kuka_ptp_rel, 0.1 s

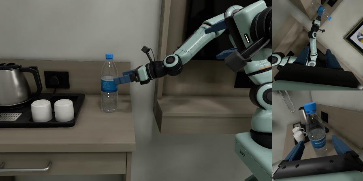R joints 19 9 20 117 38 -40 131, 492 -308 965, 88 -33 -34, -35 -94 0, 94. L joints -76 -27 -46 109 27 51 -135, 270 51 1160, 18 -95 -27, 51 -14 85, 56. Torso joints 229. Camera 494 509 1199, -8 -94 -33, -100 7 4

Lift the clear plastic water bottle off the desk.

R: PTP_REL {A1 -0.07, A2 2.40, A3 -0.35, A4 -3.22, A5 -0.23, A6 0.81, A7 -0.78}
L: PTP_REL {A1 -0.44, A2 1.56, A3 -0.47, A4 -1.32, A5 -0.42, A6 1.41, A7 0.03}
